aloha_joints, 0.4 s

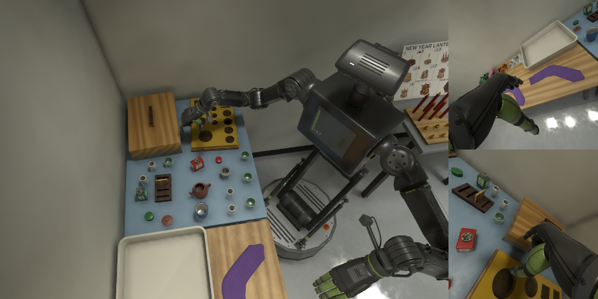R joints -1 36 26 115 25 -90 21, 399 -492 142, 0 0 -100, 85 -52 0, 48, tips 15 4 125, 15 90 125, 6 43 74, -10 41 66, -22 39 59. L joints 47 69 -16 117 78 -91 17, 436 337 344, -1 1 -100, -96 29 1, 96, tips 15 12 123, 21 -106 124, 4 -106 125, -13 -107 122, -28 -104 102. Torso joints 461. Base. Camera 773 257 1236, -33 -43 -84, -80 60 0
[0.816, 1.200, -0.280, 2.037, 1.356, -1.588, 0.304, 1.00, 0.015, 0.012, 0.123, 0.021, -0.106, 0.124, 0.004, -0.106, 0.125, -0.013, -0.107, 0.122, -0.028, -0.104, 0.102, -0.025, 0.634, 0.459, 2.002, 0.441, -1.564, 0.375, 0.50, 0.015, 0.004, 0.125, 0.015, 0.090, 0.125, 0.006, 0.043, 0.074, -0.010, 0.041, 0.066, -0.022, 0.039, 0.059, 0.461, 0.000, 0.000, 0.000]

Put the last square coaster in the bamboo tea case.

[0.814, 1.202, -0.278, 2.038, 1.358, -1.587, 0.304, 1.00, 0.015, 0.012, 0.123, 0.021, -0.106, 0.124, 0.004, -0.106, 0.125, -0.013, -0.107, 0.122, -0.028, -0.104, 0.102, 0.358, 0.591, 0.100, 1.718, 0.283, -1.530, 0.456, 0.50, 0.015, 0.004, 0.125, 0.015, 0.090, 0.126, 0.006, 0.044, 0.074, -0.010, 0.041, 0.066, -0.021, 0.040, 0.059, 0.461, 0.000, 0.000, 0.000]
